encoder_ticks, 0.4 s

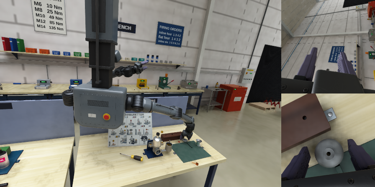R joints 45 73 -80 38 -39 28 -121, 386 -780 28, 36 2 -93, 11 -99 3, 79. L joints 101 -10 -60 106 -21 -70 -16, 345 -284 776, 66 -68 31, 45 3 -89, 46. Torso joints 520. Base. Camera -848 -267 841, 96 1 -27, 3 -100 9
2561,2881,1138,2480,1601,2368,676,79,3199,1930,1366,3256,1805,1246,1861,46,520,0,0,2048

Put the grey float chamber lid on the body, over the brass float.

2553,2874,1139,2472,1612,2370,679,55,3199,1931,1366,3256,1806,1246,1862,46,520,0,0,2048
